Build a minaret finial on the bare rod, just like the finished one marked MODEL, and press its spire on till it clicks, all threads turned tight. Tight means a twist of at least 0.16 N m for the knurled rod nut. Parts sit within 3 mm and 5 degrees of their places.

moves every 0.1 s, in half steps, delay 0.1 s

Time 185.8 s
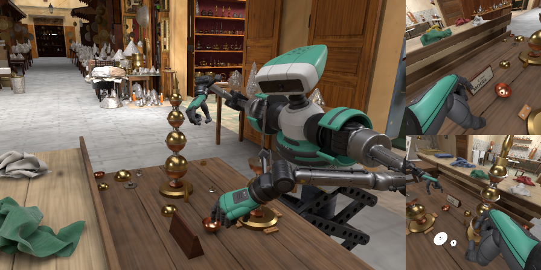C517 R501580557532588466429500430016t517525606i517569608m507544574r490540566l478539559e545571655 L521615439497591542600500507051t515498625i515409626m507456574r490460566l479461559e631572414

R407540543504528501500e500500503
R404548529503528503500e490496496
R404554515503528503500e477492492
R404558507501530501500e469492486
R402558502501530501500
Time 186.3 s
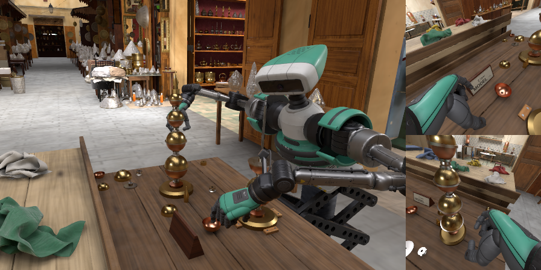C517 R475592565523589461413501450016t517525606i517569608m507544574r490540566l478539559e545571655 L521615439497591542600500507051t515498625i515409626m507456574r490460566l479461559e631572414

R402558502503530503500
R402558502503530503500
R404558501503530503500
R404558501501530504500
R404558501501530504500e447490465
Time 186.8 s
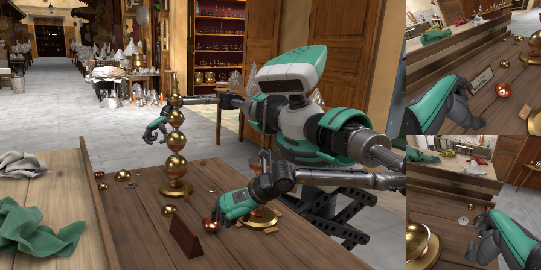C517 R446609566510590457403501478016t517525606i517569608m507544574r490540566l478539559e531570647 L521615439497591542600500507051t515498625i515409626m507456574r490460566l479461559e631572414

R404556501500530503500e449492458
R404552501501530504500
R409558501501528501500
R414552499503526503500
R431540499503520503500
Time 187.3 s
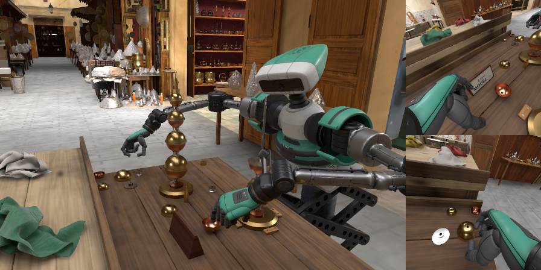C517 R424622567500590457400500500016t517525606i517569608m507544574r490540566l478539559e520569637 L521615439497591542600500507051t515498625i515409626m507456574r490460566l479461559e631571414

R455526498500514503500
R477512497500508503500
hold
hold
hold
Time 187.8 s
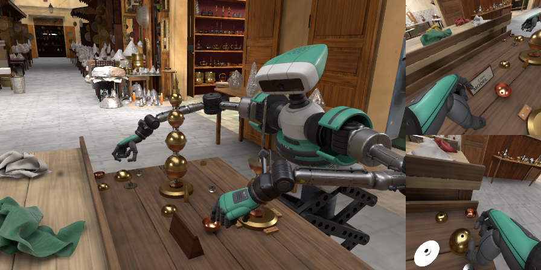C517 R415627567495590458400499509016t517525606i517569608m507544574r490540566l478539559e514571630 L521615439497591542600500507051t515498625i515409626m507456574r490460566l479461559e631571414

hold
hold
Rt501498504i499504505
Rt501488513i498515514
Rt501477518i498528516
Rt499472513i499530509
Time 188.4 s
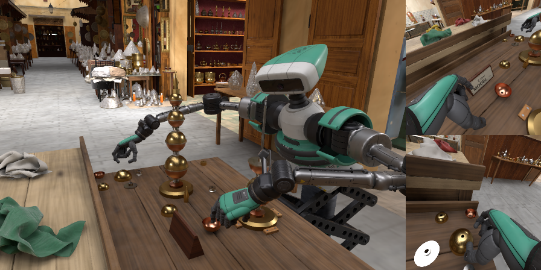C517 R415627567495590458400499509028t518518616i515580619m507544574r490540566l478539559e514571630 L521615439497591542600500507051t515498625i515409626m507456574r490460566l479461559e631571414

Rt500474503i501519501
Rt498485499i501508499
hold
hold
Rt499499500
hold
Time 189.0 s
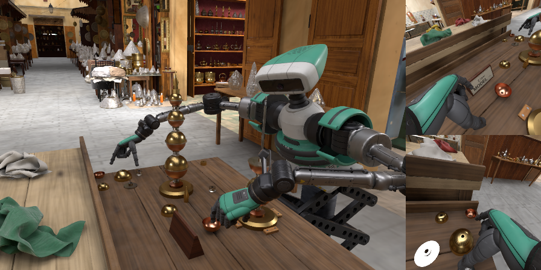C517 R415627567495590458400499509071t516489623i515606624m507544574r490540566l478539559e514571630 L520615439497591542600500507051t515498625i515409626m507456574r490460566l479461559e631571414

R499506499t500506502i500493502
R499518493t500515504i500485504m500500499r500500499l501501499
R500532486t500505501i500495501m500500501r500500501l501500500e490502487
R500548480t500506501i500493501m499500500r500500499
R497550477t500496499i500505499m500500501r500500501l500500501
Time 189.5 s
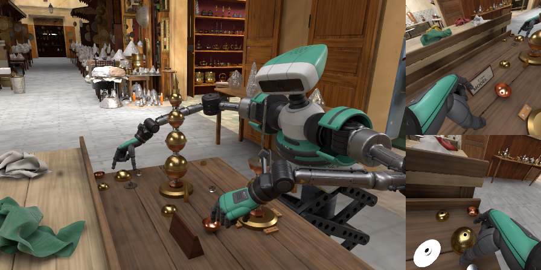C517 R415632565495590458400499509058t515496625i515596626m506544574r490540566l479539559e513571628 L521615439497591542600500507051t515498625i515409626m507456574r490460566l479461559e631571414

R498542482t500501500i500498500r500500499
R500528489t500509501i500489501m500500497r500500498l500501498
R500512494t500519502i501479502r500500497
Rt500495499i500507499m500500502r500500501l500500501
Rt499493498i499514497l500500501
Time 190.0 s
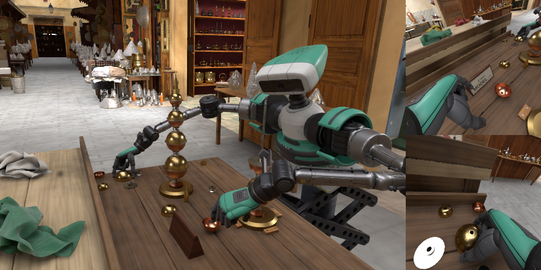C517 R414639561495590457400499509049t515501626i516586628m506544571r490540564l479540558e510574624 L521615439497591542600500507051t515498625i515409626m507456574r490460566l479461559e631572414

Rt499491498i499516497l500500501
Rt499493498i500505499l500500501
Rt500503499i500494500
Rt500511500i500486501
Rt500514500i500488500
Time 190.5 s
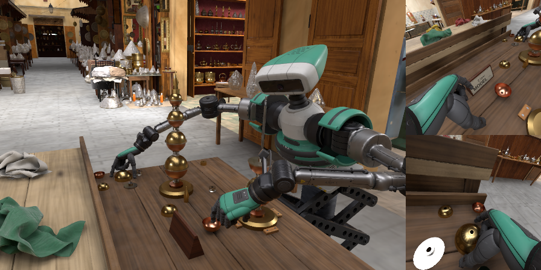C517 R414640561495590457400499509056t515497624i515593626m506543572r490540566l478539560e510574624 L521615439497591542600500507051t515498625i515409626m507456574r490460566l479461559e631572414

Rt500514501i500489500
Rt499503501i500499500
Rt500508501i501496501m499500500r500500499l501500498
Rt500513500i501490500m500500497r500500497
Rt500516500i501487500l501500497
Rm500500497r500500497
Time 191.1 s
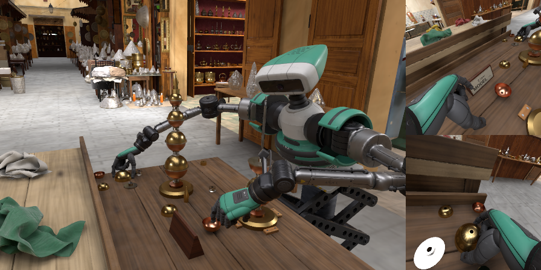C517 R414639561495590457400499509047t516503625i515587626m506544571r490540564l479539558e510574624 L521615439497591542600500507051t515498625i515409626m507456574r490460566l479461559e631572414

Rt499516500i500487500m500500497r500500497l501500497
Rm500500497r500500497
Rm500500497r500500497l500500498
R500500500t500516500m500500497r500500497l500500498
R500486500
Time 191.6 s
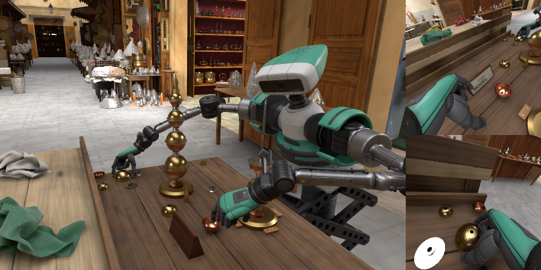C517 R414639561495590457400499509047t515504625i515587626m506544566r490540559l479539554e510574624 L521615439497591542600500507051t515498625i515409626m507456574r490460566l479461559e631572414

R504464501m500500497r500501498l500501498
R516438501
R538428501500496500500
R566430501500488500500i502486500m500501499r500501499l500501499
R586438503500480500500e551482562
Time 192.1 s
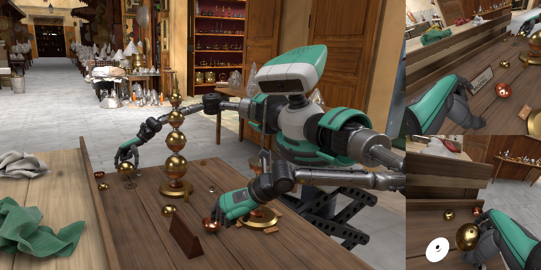C517 R420627561496590458400499507047t515504625i514588626m506544563r490541558l479540552e513571629 L521615439497591542600500507051t515498625i515409626m507456574r490460566l479461559e631572414

R593440505500476500500
R596440502500476500500r499501499l500501499
R596444502500476497500
R596444502500474497500
R596444502500474497500
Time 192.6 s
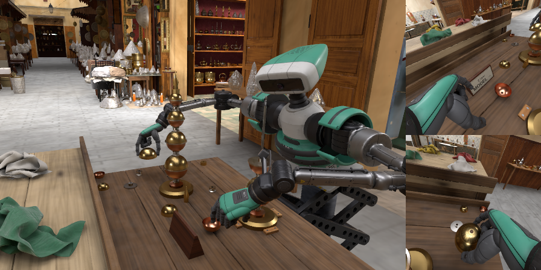C517 R448610562505591458401498485047t515504625i516588626m506545563r490542556l478542551e531569647 L520615439497591542600500507051t515498625i515409626m507456574r490460566l479461559e631571414

R596442502500474497500
R596442502500474497500
R596442502499474499500e547514524
R598442501500474500500e544516521
R595440498501474499500t502515500i500485499r500501500e537514517
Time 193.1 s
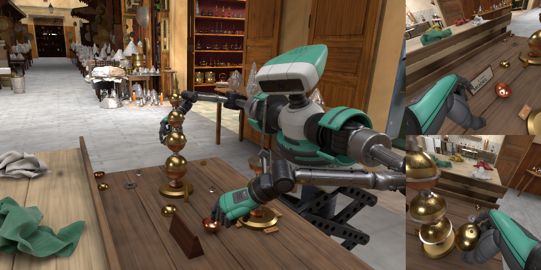C517 R471597563513591460406498466047t515504625i516588626m506545563r490542556l478542551e542570653 L521615439497591542600500507051t515498625i515409626m507456574r490460566l479461559e631571414

R593436491500474497500e527508512
R593438482500474497500e514504506
R587436471500474497500e497498500
R580436458500474497500e477488492
R572436444500474497500e457476483
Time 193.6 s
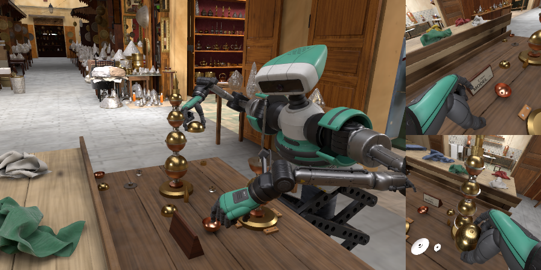C517 R495581559521591464416498446047t516504625i515587626m506545563r490543556l478542551e548572656 L521615439497591542600500507051t515498625i515409626m507456574r490460566l479461559e631572414

R563436433499476499500
R556436423499476499500
R550438418501474499500
R543440413500474500500e429440441
R539442412499476499500e437436436
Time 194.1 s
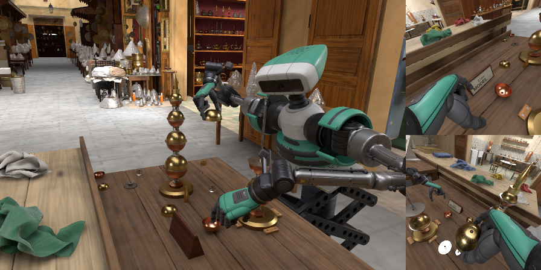C517 R511564540529591471430499428047t516504625i515587626m506545563r490543556l478542551e532562647 L521615439497591542600500507051t515498625i515409626m507456574r490460566l479461559e631572414

R539442412499478499500
R540444411499478499500
R540444411497476500500
R539444412497476500500
R539442412499478499500e474444410
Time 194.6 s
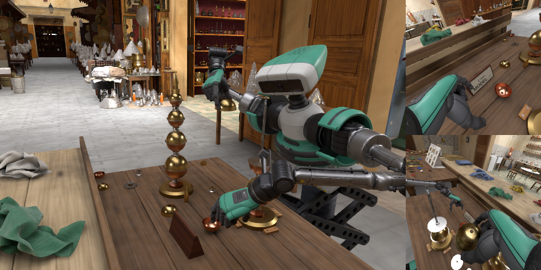C517 R522549516535591478448499415047t516504625i515587626m506545563r490543556l478542551e517546627 L520615439497591542600500507051t515498625i515409626m507456574r490460566l479461559e631572414

R539442412500478500500
R540442413499478501500t499515500i501486500
R537448419497478500500
R532454428497480500500e502468418
R526462442499486499500
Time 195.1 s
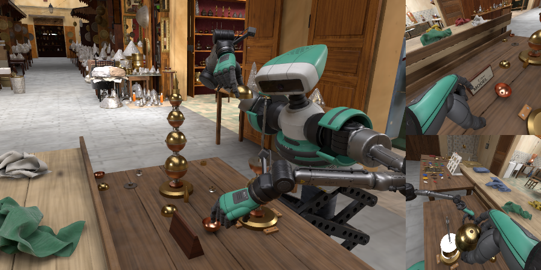C517 R533534492539591487468500405047t515504625i515587626m506545563r490543556l478542551e512531596 L520615439497591542600500507051t515498625i515409626m507456574r490460566l479461559e631572414

R519472460499490499500
R511484477
R504494490499498501500
hold
hold
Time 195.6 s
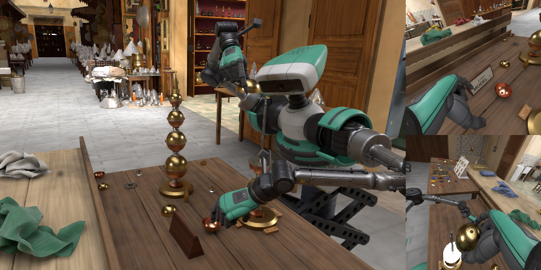C517 R536530486539591489473500404047t515504625i515587626m506545563r490543556l478542551e513529588 L520615439497591542600500507051t515498625i515409626m507456574r490460566l479461559e631572414

R514498497499500499500
R528496494500500497500
R545496488500500497500t502515500
R554500485499500496500
R548512488499500496500
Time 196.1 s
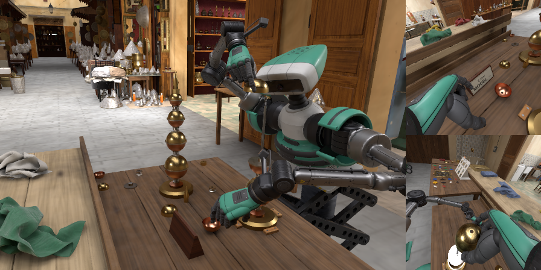C517 R543529484541591488473500404047t515504625i515587626m506545563r490543556l478542551e514527587 L520615439497591542600500507051t515498625i515409626m507456574r490460566l479461559e631572414

R532524493500500497500e501498501
R516538496e497504509
R506546500
R501542501
R499532501
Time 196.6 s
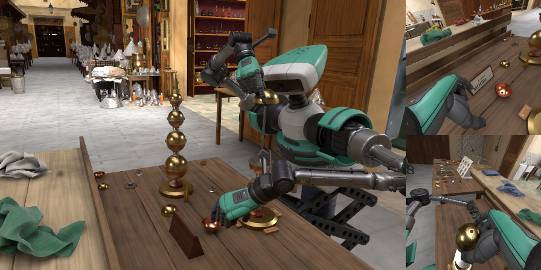C517 R549538482542590488473500404047t516504625i515587626m506545563r490543556l478542551e513528587 L521615439497591542600500507051t515498625i515409626m507456574r490460566l479461559e631572414

R500528500
R500528500
R500534500
R501546501e493512510
R500566500e489520511
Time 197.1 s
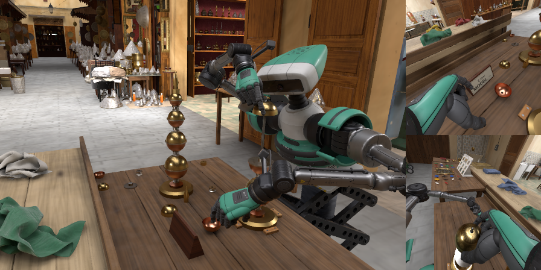C517 R549547482542590488473500404047t516504625i515587626m506545563r490543556l478542551e511532589 L521615439497591542600500507051t515498625i515409626m507456574r490460566l479461559e631572414

R500582500e487522513
R499594501e486528511
R500596503e487526513
R501592501
R500580500
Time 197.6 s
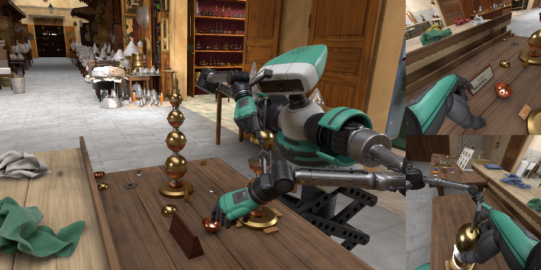C517 R548573482542590488473500404047t516504625i515587626m506545563r490543556l478542551e507539593 L520615439497591542600500507051t515498625i515409626m507456574r490460566l479461559e631572414

R501566501
R501548501t500515500
R500532500
R500522500
hold
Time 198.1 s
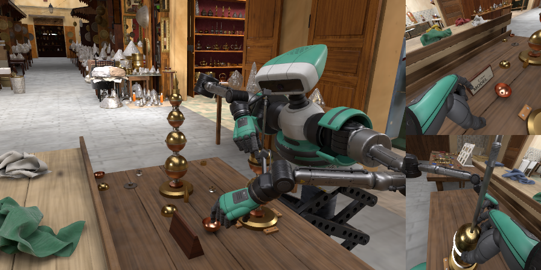C517 R548585482542590488474500404047t515504625i515587626m506545563r490543556l478542551e505543592 L520615439497591542600500507051t515498625i515409626m507456574r490460566l479461559e631572414

hold
hold
Rt500507500i501493500
Rt501500500i500499500
R500498500t500499500i500501500
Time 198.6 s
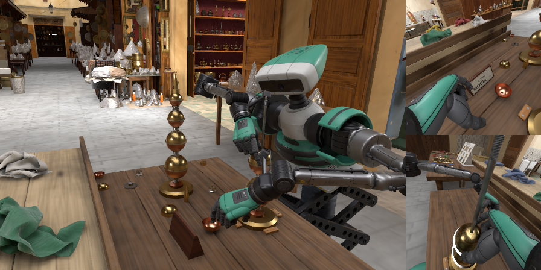C517 R548586482542590488473500404048t515504625i515588626m506545563r490543556l478542551e505544592 L521615439497591542600500507051t515498625i515409626m507456574r490460566l479461559e631572414

R496496501t500499500i500502500
R486492506t500498500i500502500e503496508
R470488510t500497500i500503500
R452486520t500498500i500504500m500499505r500500503l500499501
R442492533501500499500m500498507r500498506l501498505
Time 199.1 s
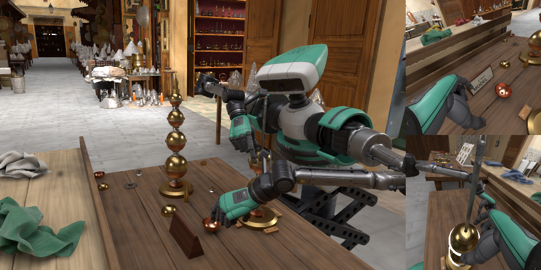C517 R544584484542590488473500404053t515500625i515591626m506545563r490543556l478542551e505544595 L521615439497591542600500507051t515498625i515409626m507456574r490460566l479461559e631571414

R447512554501504496500m500499508r500499504l500498503
R457538573503510491500t500499500i500501500m500500506r500497504l501498505
R467558582503512491500m500501504r500498504l501499504e518540593
R475568585503514491500e529536593
R480570584504516490500m500500502
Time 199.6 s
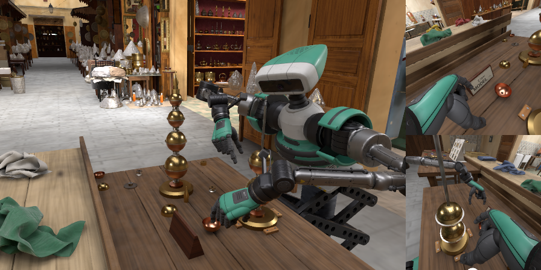C517 R532593501547587486466503406055t515499624i515594626m506544573r490540564l479539558e507553613 L521615439497591542600500507051t515498625i515409626m507456574r490460566l479461559e631572414

R480568584504516490500m500500501r500501502l500500502
R478572585504516490500
R474572584503516491500l500500501
R468572581503518494500
R464572574503522497500
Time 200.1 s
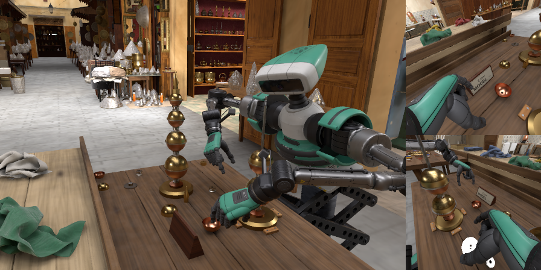C517 R526611523552583480452508412055t515499624i515594626m506544574r490540566l479539560e520566637 L520615439497591542600500507051t515498625i515409626m507456574r490460566l479461559e631571414

R457566561501526501500
R454560550500528506500
R454550536499528510500
R459538524497526514500
R469526514499520513500
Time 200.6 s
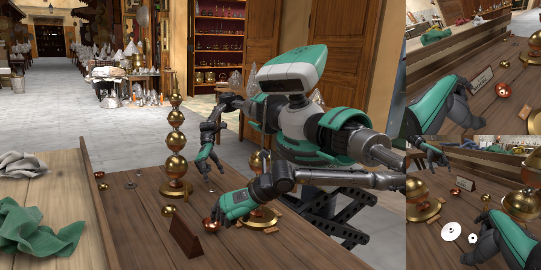C517 R514627536542585467432505426055t515499624i515594626m506544574r490541566l479539560e535572650 L521615439497591542600500507051t515498625i515409626m507456574r490460566l479461559e631571414

R479516507499514510500
R487508502500508506500
hold
hold
hold
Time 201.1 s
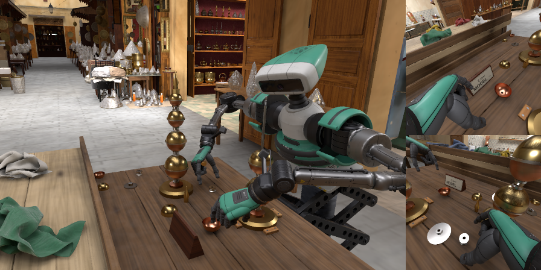C517 R509631537534586463426500433055t515499624i515594626m506544574r490541566l479539560e537572651 L520615439497591542600500507051t515498625i515409626m507456574r490460566l479461559e631571414

R504506499t500505500i501496500
R507516493t500511500i501490500
R511528489t500511500i500490500
R513534487t500511500i500490500
R511530489t500510500i500489500
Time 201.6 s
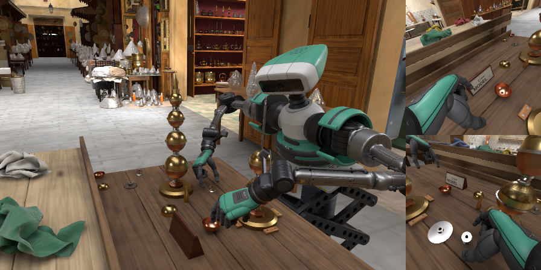C517 R511636535534587463426500433038t515511625i515583626m506544574r490541566l479539560e534573649 L520615439497591542600500507051t515498625i515409626m507456574r490460566l479461559e631571414

R510522490t500501500i500498500
Rt501511499i501489499m500500498r500500498l500500498
R501502499t500501500i500497500m500500501r500499500l501500500
Rt500503500m500500501
Rm500500501r500500501l500500501
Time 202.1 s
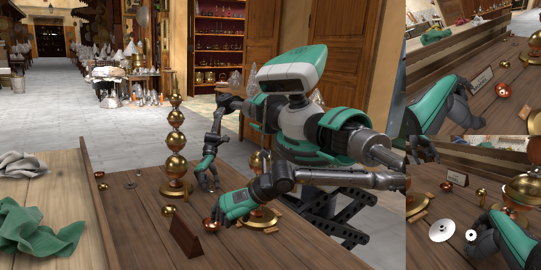C517 R512639534534586463426500433025t515518624i516574626m506544574r490540566l479539559e532574648 L521615439497591542600500507051t515498625i515409626m507456574r490460566l479461559e631571414

Rt499502500i499496500
Rt500508500i500490500
Rt500512500i500486500
Rt500512500i500490500
Ri500497499
Rt500503499i501494498m500500499r500500499l500500499
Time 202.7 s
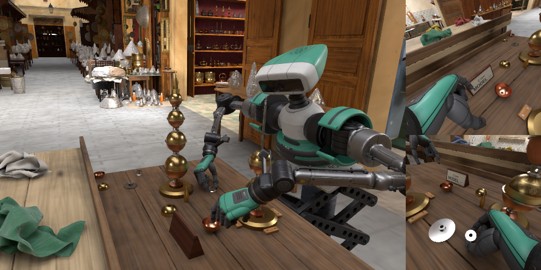C517 R512639534534587463426500433012t515527625i515564626m506544574r490540566l479539560e532574648 L521615439497591542600500507051t515498625i515409626m507456574r490460566l479461559e631571414

Rt501506497i502489496m500500497r500500497l501500498
Rt501509497i502486496l501500497
Rt501511497i502488497m500500497r500500497
Rt501513497m500500497r500500497l501500497
R501496499i502489497m500500497r500500497
